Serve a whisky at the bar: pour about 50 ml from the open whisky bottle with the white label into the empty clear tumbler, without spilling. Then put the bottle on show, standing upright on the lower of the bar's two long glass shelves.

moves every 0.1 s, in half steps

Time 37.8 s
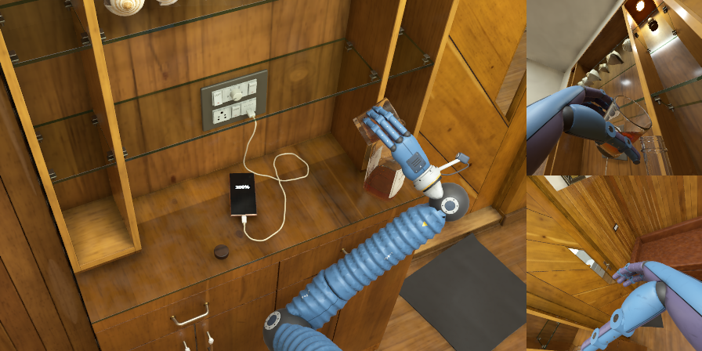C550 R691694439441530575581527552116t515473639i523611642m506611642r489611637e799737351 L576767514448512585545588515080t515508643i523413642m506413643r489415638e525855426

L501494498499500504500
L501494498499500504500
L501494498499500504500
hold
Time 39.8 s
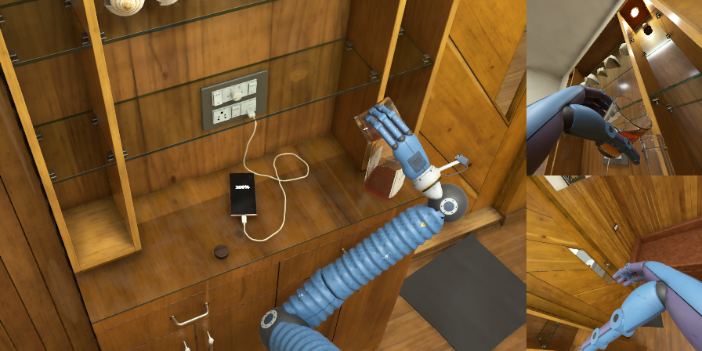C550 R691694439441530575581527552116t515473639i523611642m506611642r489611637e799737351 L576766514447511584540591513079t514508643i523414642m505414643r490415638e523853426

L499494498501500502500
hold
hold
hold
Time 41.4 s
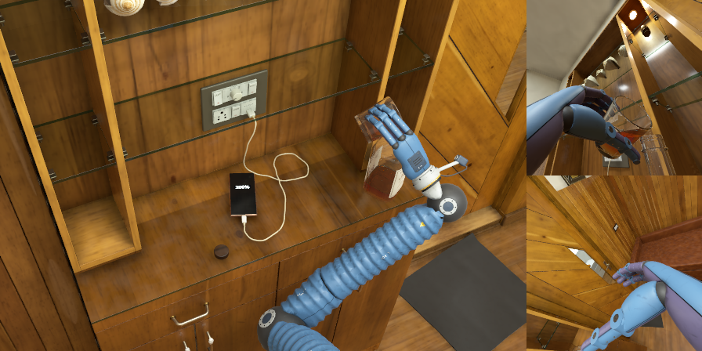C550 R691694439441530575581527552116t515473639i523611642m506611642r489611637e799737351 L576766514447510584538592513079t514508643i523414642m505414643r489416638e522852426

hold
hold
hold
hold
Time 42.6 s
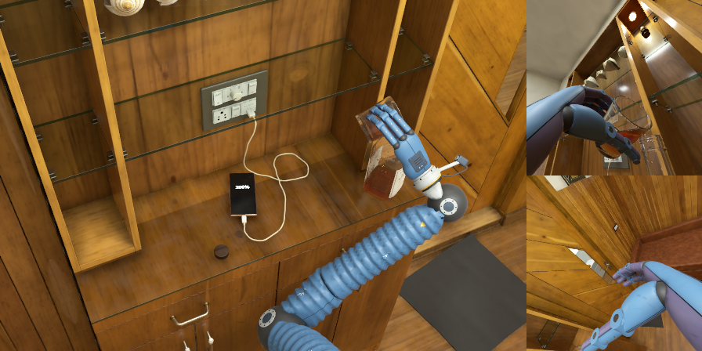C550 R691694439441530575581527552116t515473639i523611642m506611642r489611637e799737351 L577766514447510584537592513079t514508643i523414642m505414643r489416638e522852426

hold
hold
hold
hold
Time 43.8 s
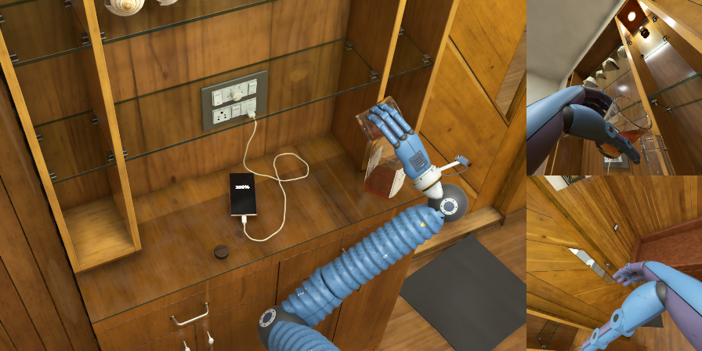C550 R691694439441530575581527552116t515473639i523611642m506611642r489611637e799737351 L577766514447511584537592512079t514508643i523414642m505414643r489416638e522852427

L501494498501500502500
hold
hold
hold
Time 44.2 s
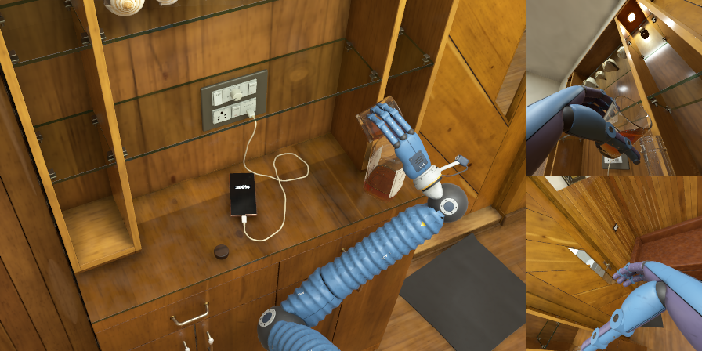C550 R691694439441530575581527552116t515473639i523611642m506611642r489611637e799737351 L577765514447510584537592512079t514508643i523414642m505414643r489416638e522852427

hold
hold
Li499514499m501508499
hold
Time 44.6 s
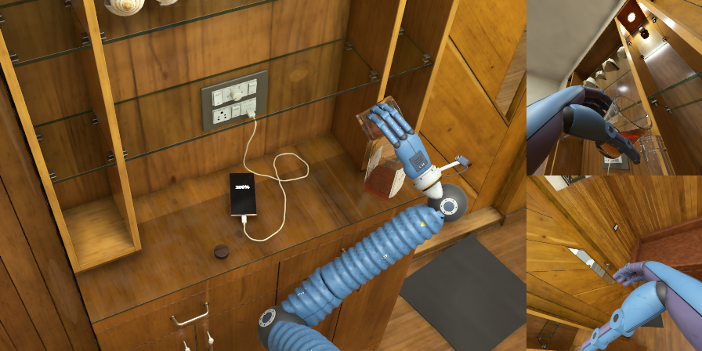C550 R691694439441530575581527552116t515473639i523611642m506611642r489611637e799737351 L577765514447510584537592512079t514508643i523414642m505414643r489416638e522852427

hold
hold
hold
hold
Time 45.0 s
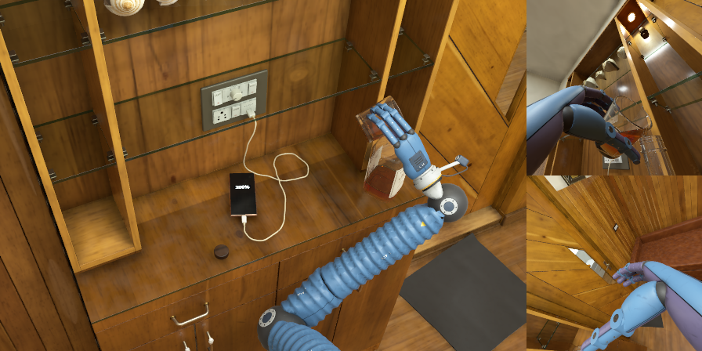C550 R691694439441530575581527552116t515473639i523611642m506611642r489611637e799737351 L577765514447510584537592512079t514508643i522414643m506414643r489416638e522852427

hold
hold
hold
hold
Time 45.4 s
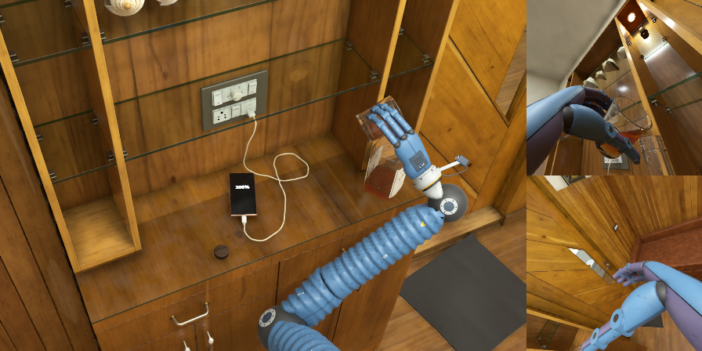C550 R691694439441530575581527552116t515473639i523611642m506611642r489611637e799737351 L577765514447510584537592512079t514508643i522414643m506414643r489416638e522852427

hold
hold
hold
hold
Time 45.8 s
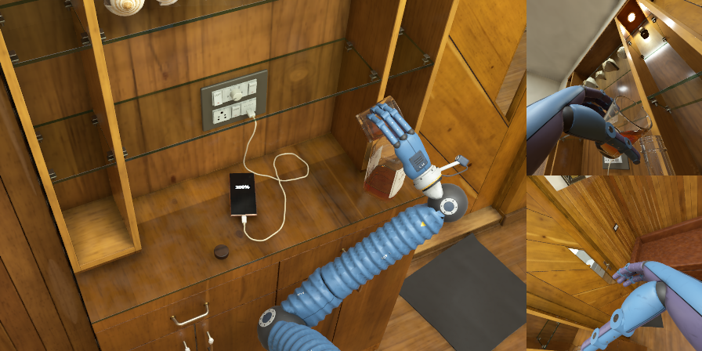C550 R691694439441530575581527552116t515473639i523611642m506611642r489611637e799737351 L577765514447510584537592512079t514508643i522414643m506414643r489416638e522852427

hold
hold
hold
hold
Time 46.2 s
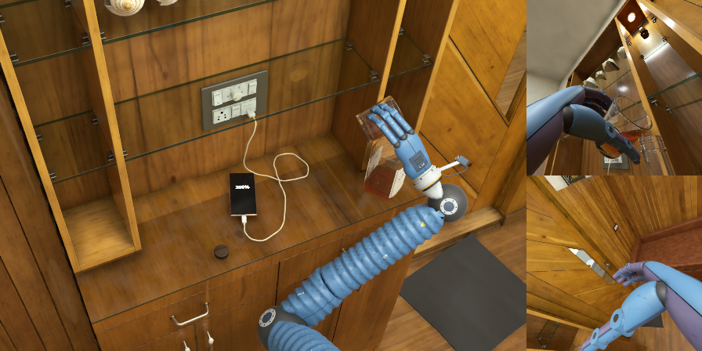C550 R691694439441530575581527552116t515473639i523611642m506611642r489611637e799737351 L577765514447510584537592512079t514508643i522414643m506414643r489416638e522852427

hold
hold
hold
hold
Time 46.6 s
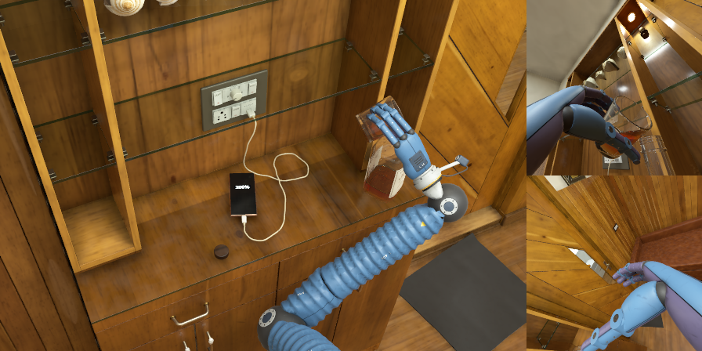C550 R691694439441530575581527552116t515473639i523611642m506611642r489611637e799737351 L577765514447510584537592512079t514508643i522414643m506414643r489416638e522852427

hold
hold
hold
hold
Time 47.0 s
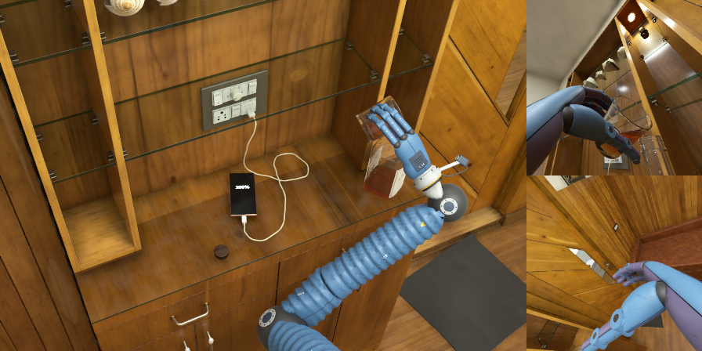C550 R691694439441530575581527552116t515473639i523611642m506611642r489611637e799737351 L577765514447510584537592512079t514508643i522414643m506414643r489416638e522852427

hold
hold
hold
hold
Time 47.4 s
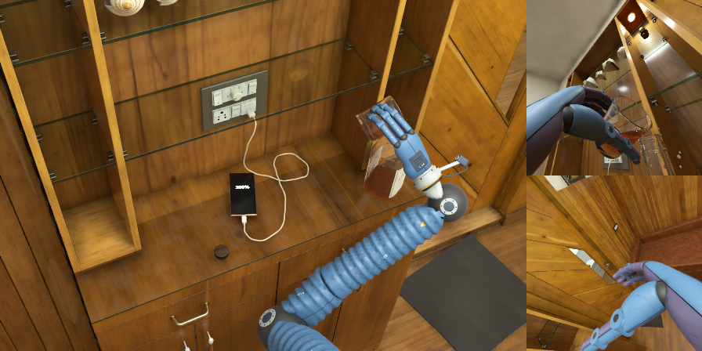C550 R691694439441530575581527552116t515473639i523611642m506611642r489611637e799737351 L577765514447510584537592512079t514508643i522414643m506414643r489416638e522852427

hold
hold
hold
hold
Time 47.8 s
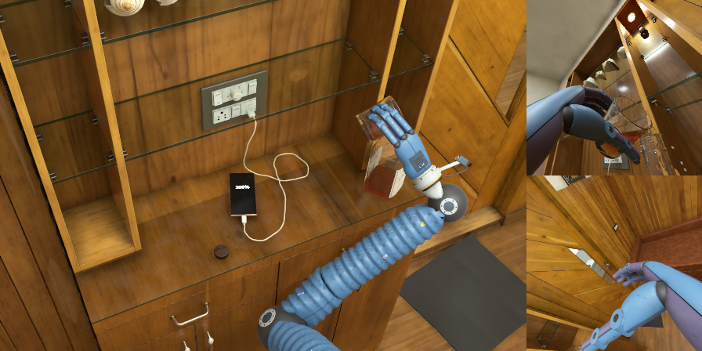C550 R691694439441530575581527552116t515473639i523611642m506611642r489611637e799737351 L577765514447510584537592512079t514508643i522414643m506414643r489416638e522852427

hold
hold
hold
hold
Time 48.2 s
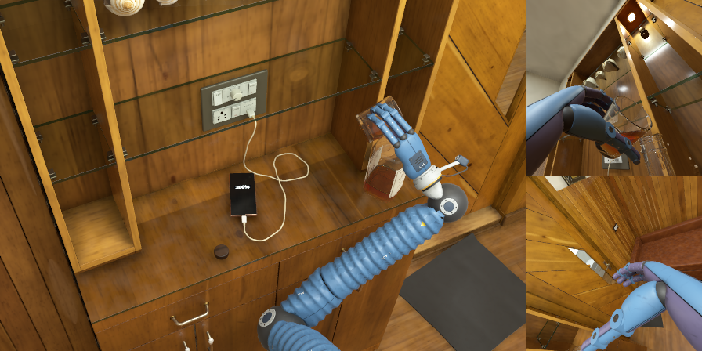C550 R691694439441530575581527552116t515473639i523611642m506611642r489611637e799737351 L577765514447510584537592512079t514508643i522414643m506414643r489416638e522852427

hold
L501494498
L503494497
hold
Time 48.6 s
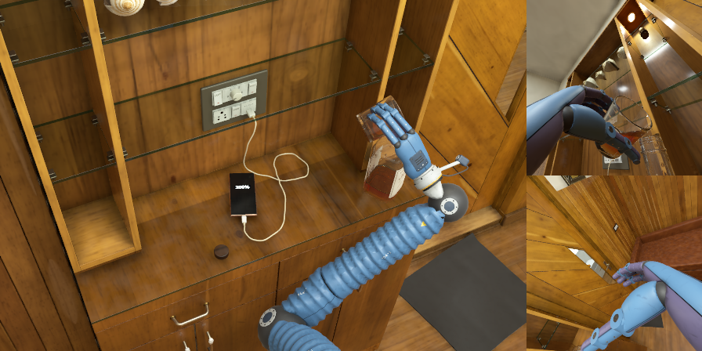C550 R691694439441530575581527552116t515473639i523611642m506611642r489611637e799737351 L577765514447510584537592512079t514508643i522414643m506414643r489416638e522852427

hold
L501494498501500502500
hold
hold
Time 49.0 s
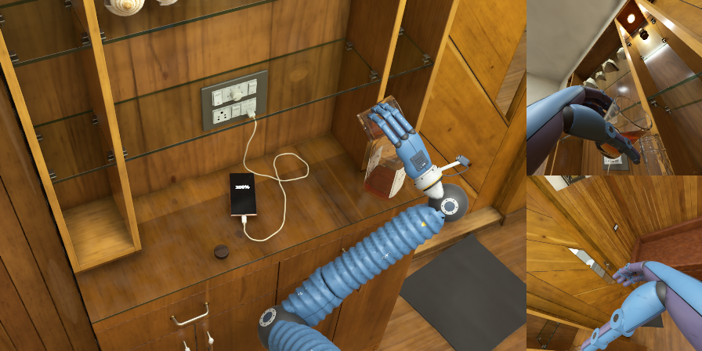C550 R691694439441530575581527552116t515473639i523611642m506611642r489611637e799737351 L577765514447510584536592512079t514508643i522414643m506414643r489416638e522852427

hold
hold
L499496496
L499496496501500498500
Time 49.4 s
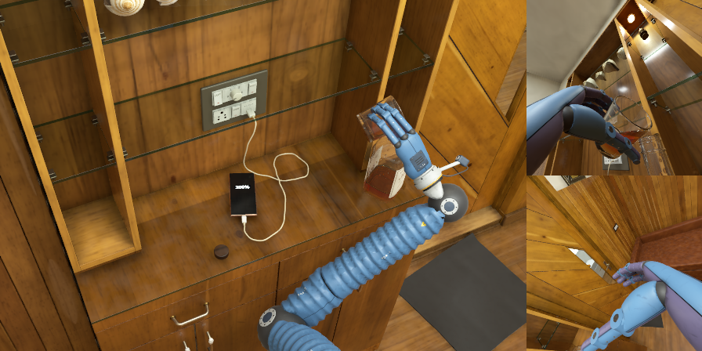C550 R691694439441530575581527552116t515473639i523611642m506611642r489611637e799737351 L577765514447510584536592512079t514508643i522414643m506414643r489416638e522852427

L499496496502500493500
L499496496502500491500
L497496497504500491500
L493494496505500488500
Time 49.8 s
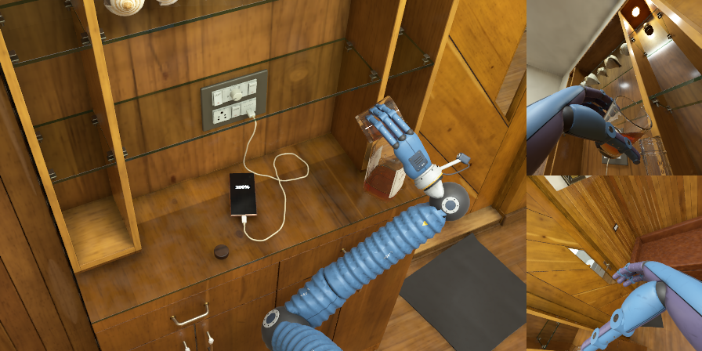C550 R691694439441530575581527552116t515473639i523611642m506611642r489611637e799737351 L576766514448511584543589514079t514508643i522414643m506414643r489416638e524853427

L490496493506500486500
L487498491506500484500e510508499
L482506495504500486500
L477516498502502487500
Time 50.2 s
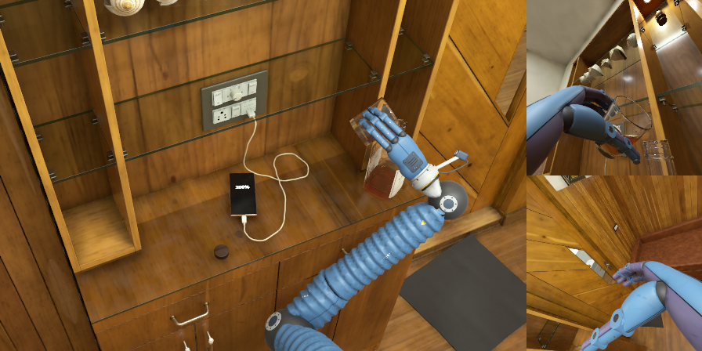C550 R691694439441530575581527552116t515473639i523611642m506611642r489611637e799737351 L573767514450514585552584517079t514508643i522414643m506414643r489416638e526855426

L469530501502504485500
L463538500503504480500
L457544502504504478500e488530466
L457548504505506476500e487530462
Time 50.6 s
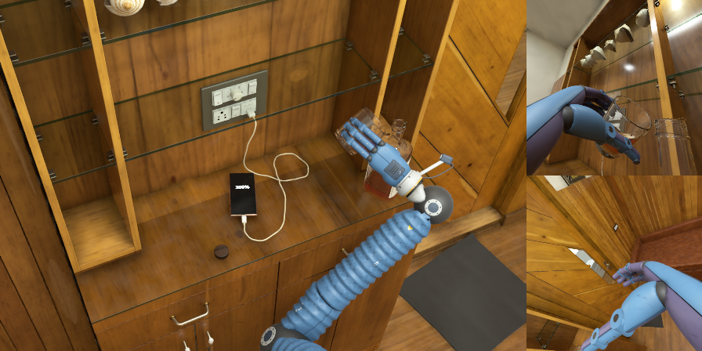C550 R691694439441530575581527552116t515473639i523611642m506611642r489611637e799737351 L565777515455519587565575516079t514508643i522414643m506414643r489416638e524861420

L460550505507506473500e491532463
L462548505505506474500
L466546506505506474500
L471542508505506476500
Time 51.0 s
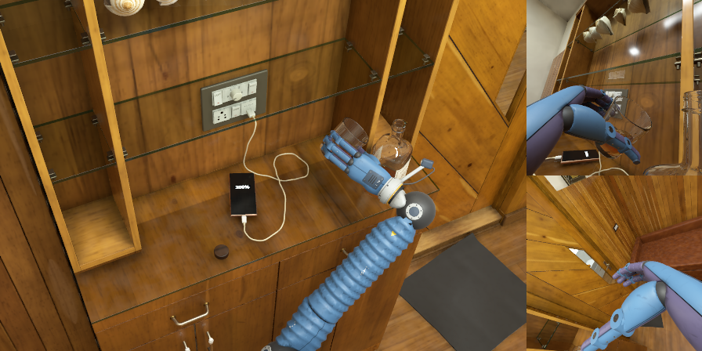C550 R691694439441530575581527552116t515473639i523611642m506611642r489611637e799737351 L558788517464524590579560515079t514508643i522414643m506414643r489416638e522867412

L476540509505506476500e509528472
L478538509503506476500e509524474
L482536509503506476500t501480504m500508498r500503501e514524477
L486534510504504478500e519524478
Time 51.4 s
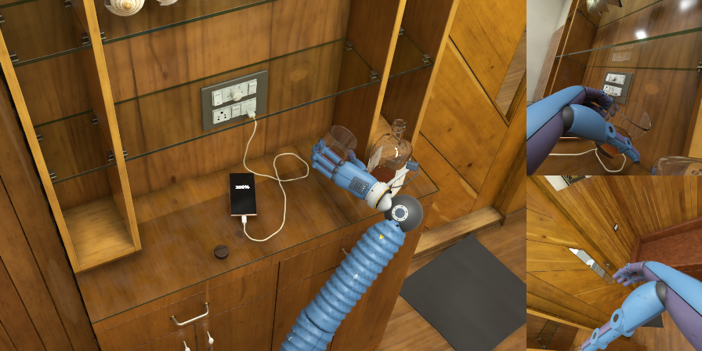C550 R691694439441530575581527552116t515473639i523611642m506611642r489611637e799737351 L554796520472526592588546513079t514508643i522414643m506414643r489416638e524873406

L489534512504504478500e520524482
L493532512504506478500e522522483
L495528512504506478500e523522487
L500526513504504478500e526520488
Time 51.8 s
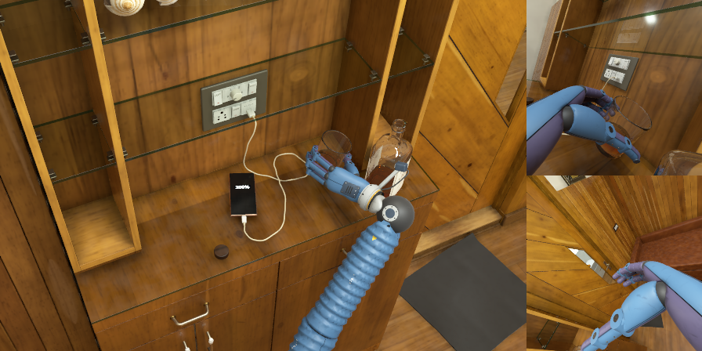C550 R691694439441530575581527552116t515473639i523611642m506611642r489611637e799737351 L553805523481528594595529510078t514507644i522414643m506414643r489416639e528878402

L500528513504504478500e526520488
L500526513504506478500e523518487
L498528513504506478500e523518487
L500526513505504480500e523516487
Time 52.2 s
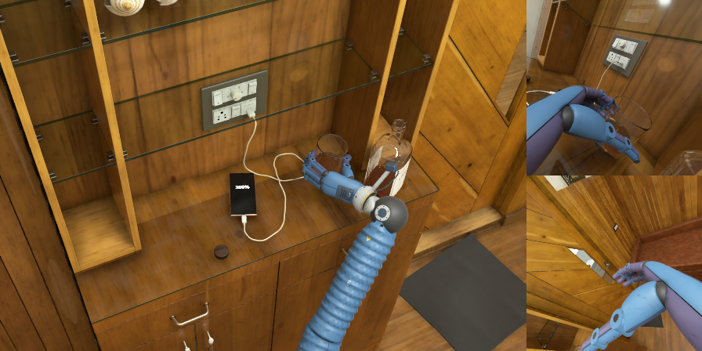C550 R691694439441530575581527552116t515473639i523611642m506611642r489611637e799737351 L553811526489527596599515507078t514507644i522414643m506414643r489415639e533882399

L500524513505504482500e522516489
L501520510503504482500e520514490
L500516506502504487500
L499506502502502491500
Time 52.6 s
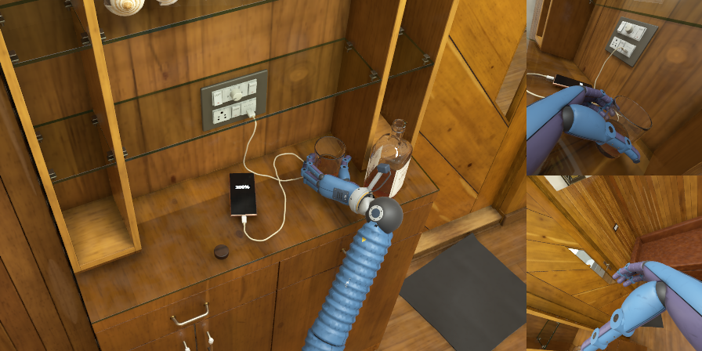C550 R691694439441530575581527552116t515473639i523611642m506611642r489611637e799737351 L553817529495526597600502505078t514507644i522414643m506414643r489415639e537884397

L500502500
hold
hold
hold
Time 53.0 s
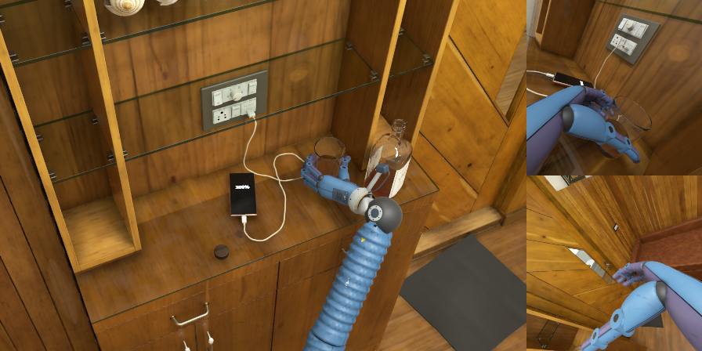C550 R691694439441530575581527552116t515473639i523611642m506611642r489611637e799737351 L553817530496526596600501504078t514507644i522414643m506414643r489415639e538885397

L499496496
L499500496
L497502497502502499500
L498502499
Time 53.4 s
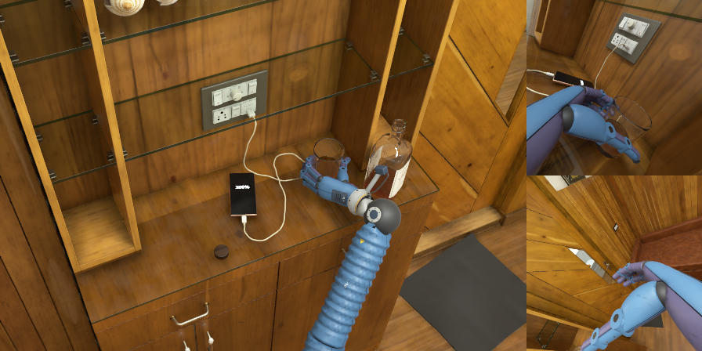C550 R691694439441530575581527552116t515473639i523611642m506611642r489611637e799737351 L553818529496526597600500504078t514507644i522414643m506414643r489415639e537885396

L499502498
L499502496
L499500496
L499500498
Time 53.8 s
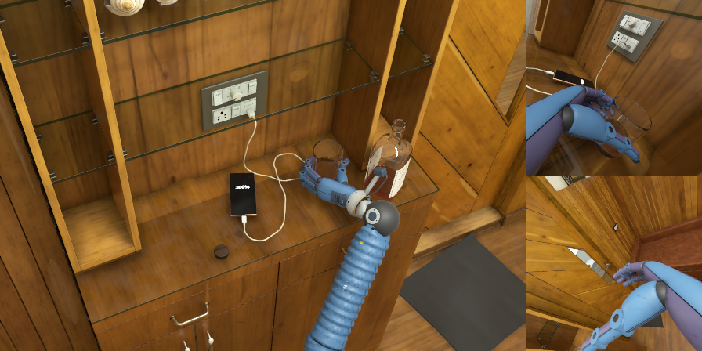C550 R691694439441530575581527552116t515473639i523611642m506611642r489611637e799737351 L553819530497525597600500504078t514507644i522414643m506414643r489415639e537886395

L501500498
L501500498
L501500498
L499500498
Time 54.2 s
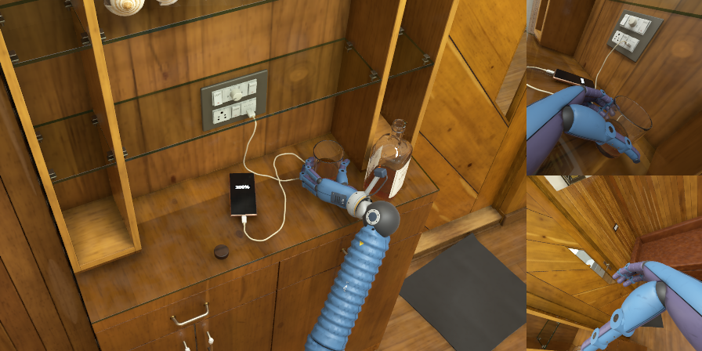C550 R691694439441530575581527552116t515473639i523611642m506611642r489611637e799737351 L553820530496525597600500504078t515507644i523414643m506414643r489415639e537886394

L499494498
L499494496
hold
hold
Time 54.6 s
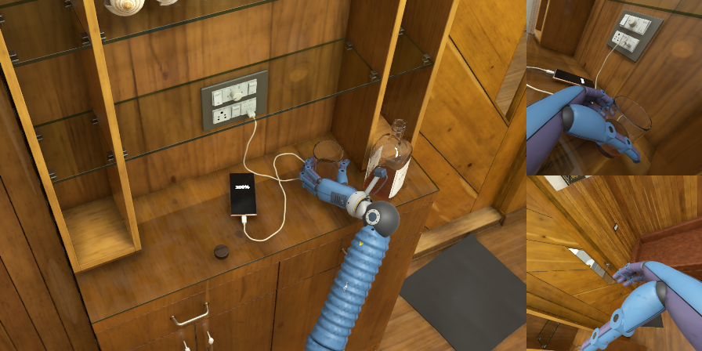C550 R691694439441530575581527552116t515473639i523611642m506611642r489611637e799737351 L553820530496525597600500504078t515507644i522414643m506414643r489415639e537886394

hold
hold
L501496498t500482503i500513499m499508498r501504499
Lt500492502i500506500m500504500r500502500
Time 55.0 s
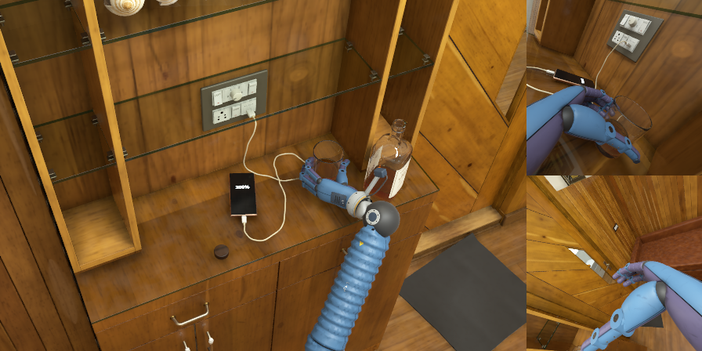C550 R691694439441530575581527552116t515473639i523611642m506611642r489611637e799737351 L553820530496525597600500504079t514507643i523414643m505414643r490415638e537886394

L499496498t500500501i499500500m501500500r499500500
Lt500500502i500499500m500499500r500499500
Lt501500500
Lt500503498i500499500m500499500r500498500
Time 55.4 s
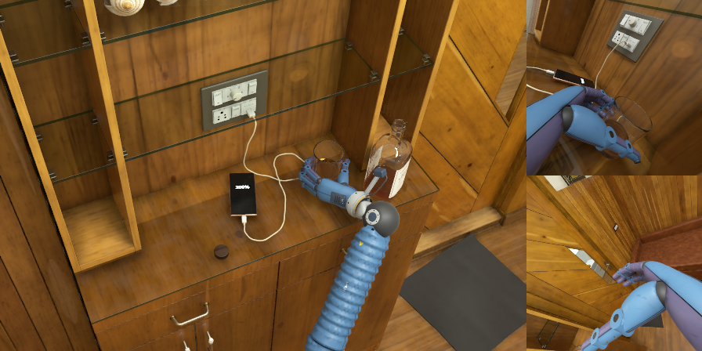C550 R691694439441530575581527552116t515473639i523611642m506611642r489611637e799737351 L553820530496525597600500504080t514508645i523412643m505413643r489414638e537886394

Li500498500m500498500r500498500
Lt500506498i500493500m500494500r500494500
Lt500512497i500489499m500488499r500488499
Lt501515496i500487499m500486499r500484499
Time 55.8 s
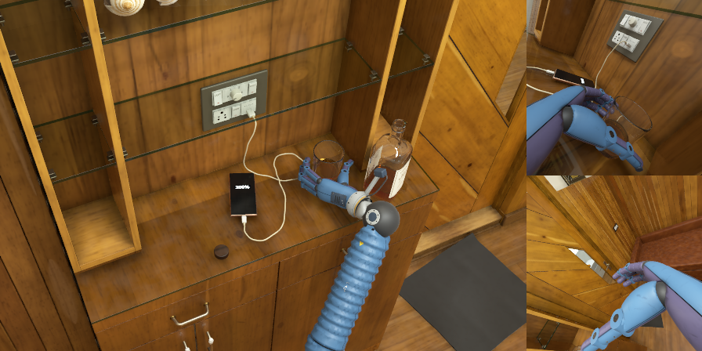C550 R691694439441530575581527552116t515473639i523611642m506611642r489611637e799737351 L553820530496525597600500504102t514519641i523403643m506402643r489404638e537886394

Lt501509498i500490499m500490499r500487499
Lt501502500
Lt500498501r500498500
L500496487t500499500i500498500m500498500r500499500
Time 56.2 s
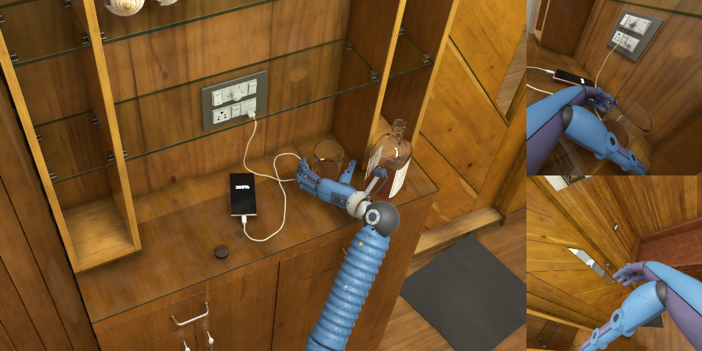C550 R691694439441530575581527552116t515473639i523611642m506611642r489611637e799737351 L553820529496525597600500504113t515523640i523395642m506395642r489394637e537886394

L501494475r500499500
L502490458t500502499i500497500m500496500r500497500
L504486441t500499501i500501500m500501500r500501500e492512471
L505484426t500501500i500499500m500498500r500498500e489514464
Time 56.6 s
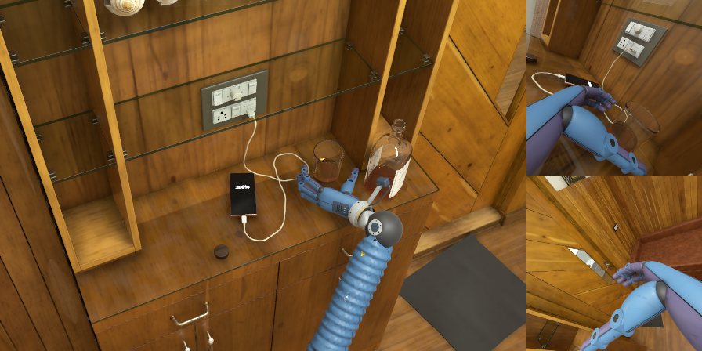C550 R691694439441530575581527552116t515473639i523611642m506611642r489611637e799737351 L553819520496525597600500504115t515524640i523394642m506393642r489393637e536888390

L508482414t500498501i500501500m500501500r500501500e490516459
L520478411502500499500t500502499i500497500m500497500r500497500e501518462
L535478413504500501500t500503499i500496500m500496500r500496500e511518468
L549478419506498500500e521518473
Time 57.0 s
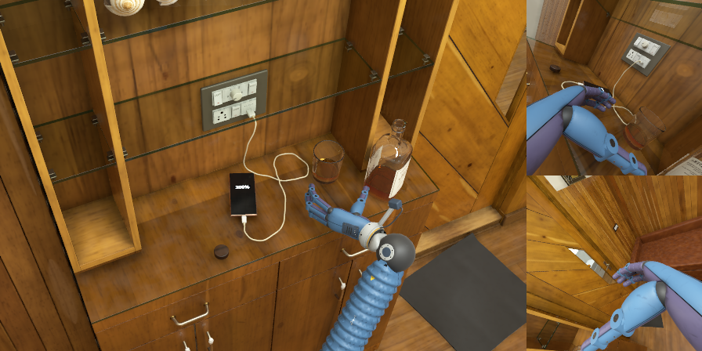C550 R691694439441530575581527552116t515473639i523611642m506611642r489611637e799737351 L559815501496523597600500504116t515526639i523390642m506390642r489389638e536892382

L557476425508498500500t500502499e528516481
L566474433508500500500e537514491
L574478445508500500500e546514499
L579478471508500500500e554508515
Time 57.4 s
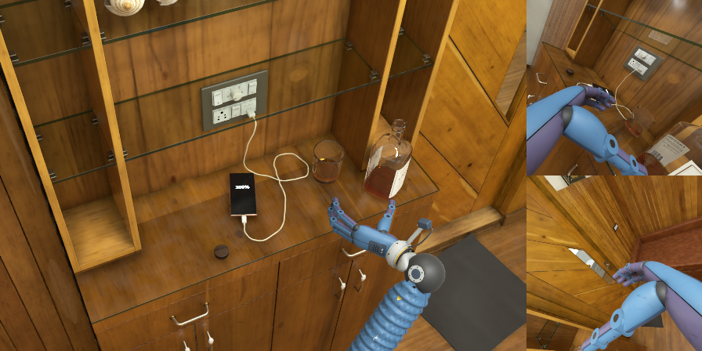C550 R691694439441530575581527552116t515473639i523611642m506611642r489611637e799737351 L570811490496518598600500504116t515527639i523389642m506389642r489388638e543895379

L581480499506500500500e561500532
L575484520504500501500e557496540
L565488529504500501500e550492537
L547490526e537494529
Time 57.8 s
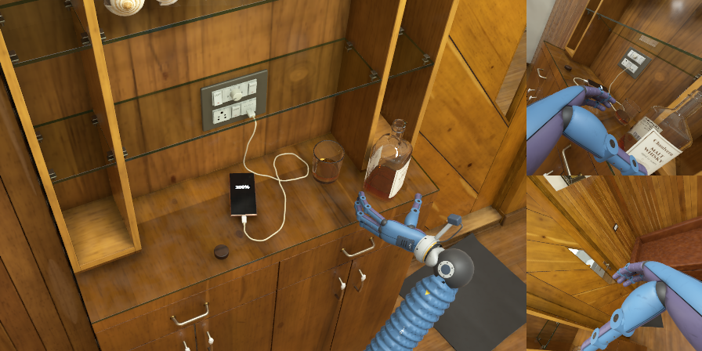C550 R692694439441530575581527552116t515473639i523611642m506611642r489611637e799737351 L588808493495514599600501505116t515527638i523389642m506389642r489388638e555894387

L532492518502502499500e526494519
L517494508502502499500
L505496503
hold
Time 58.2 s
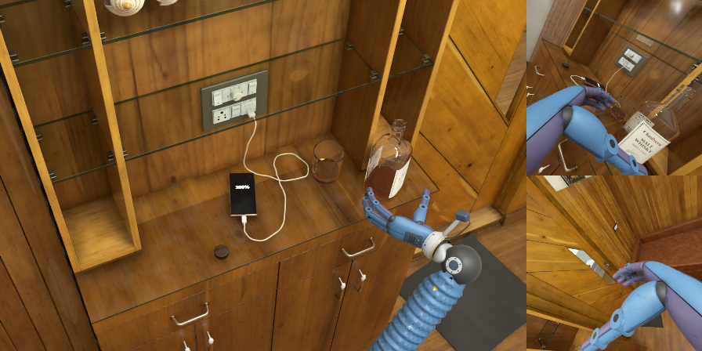C550 R692694439441530575581527552116t515473639i523611642m506611642r489611637e799737351 L591807495496514599600500504116t515527638i523389642m506389642r489388638e559893389

hold
hold
hold
hold
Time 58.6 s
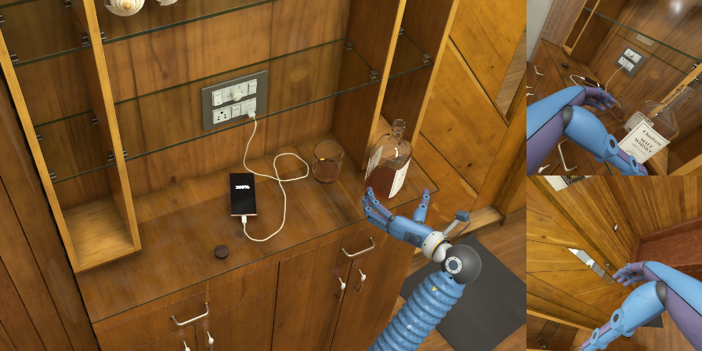C550 R692694439441530575581527552116t515473639i523611642m506611642r489611637e799737351 L591807495496514599600500504116t515527638i523389642m506389642r489388638e559893389

L496500499
hold
L496498499
hold
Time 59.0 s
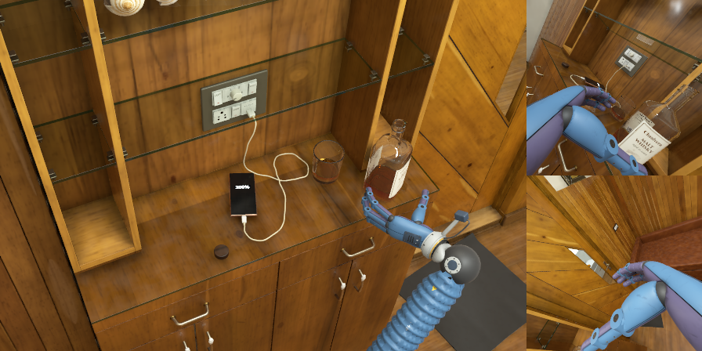C550 R692694439441530575581527552116t515473639i523611642m506611642r489611637e799737351 L591807495496514599600500504116t515527639i523389642m506389642r489388638e558893389

hold
hold
hold
hold
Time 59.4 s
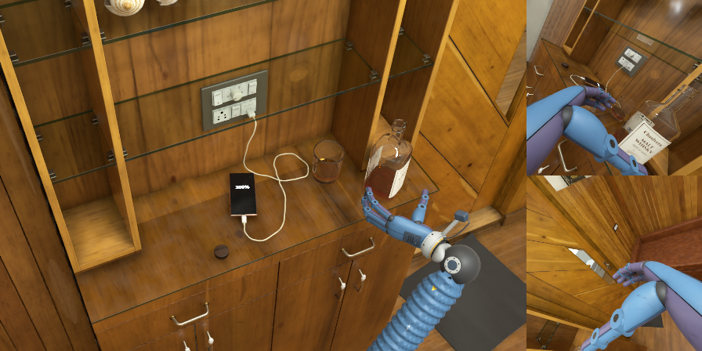C550 R692694439441530575581527552116t515473639i523611642m506611642r489611637e799737351 L591807495496514599600500504116t515527638i523389642m506389642r489388638e558893389

hold
hold
hold
hold
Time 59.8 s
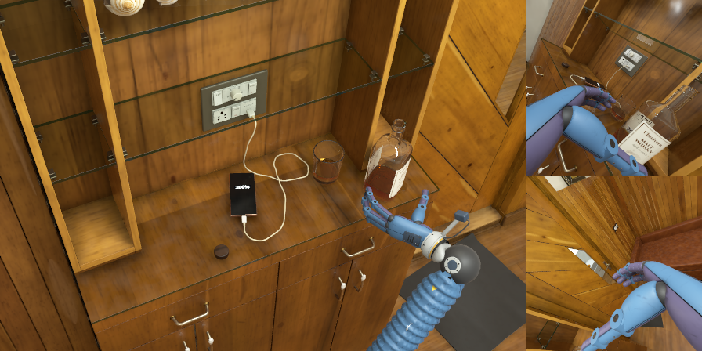C550 R692694439441530575581527552116t515473639i523611642m506611642r489611637e799737351 L591807495496514599600500504116t515527639i523389642m506389642r489388638e558893389

hold
hold
hold
hold
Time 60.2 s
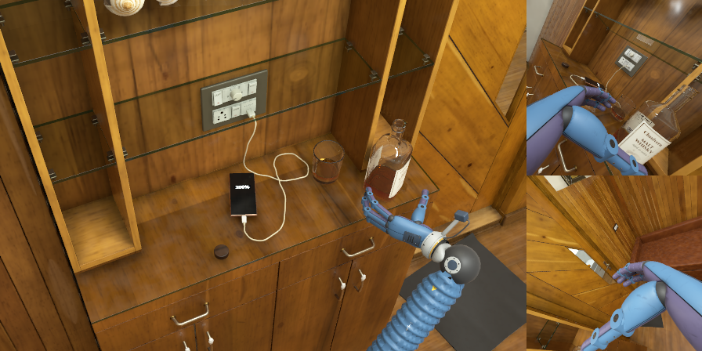C550 R692694439441530575581527552116t515473639i523611642m506611642r489611637e799737351 L591807495496514599600500504116t515527638i523389642m506389642r489388638e558893389

hold
hold
hold
hold
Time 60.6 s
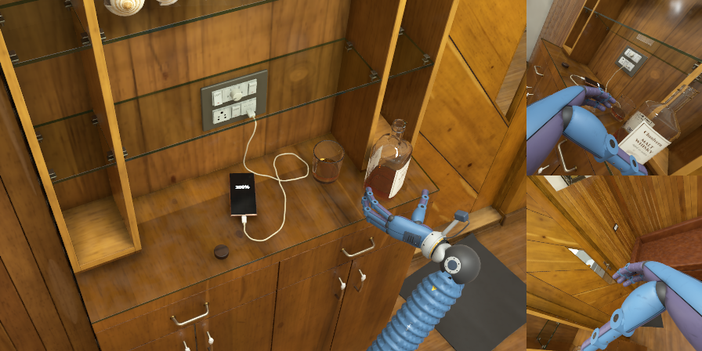C550 R692694439441530575581527552116t515473639i523611642m506611642r489611637e799737351 L591807495496514599600500504116t515527639i523389642m506389642r489388638e558893389

hold
hold
hold
hold
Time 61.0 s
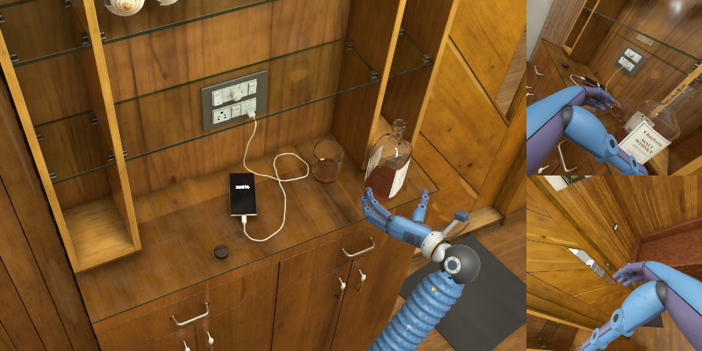C550 R692694439441530575581527552116t515473639i523611642m506611642r489611637e799737351 L591807495496514599600500504116t515527638i523389642m506389642r489388638e558893389

hold
hold
hold
hold
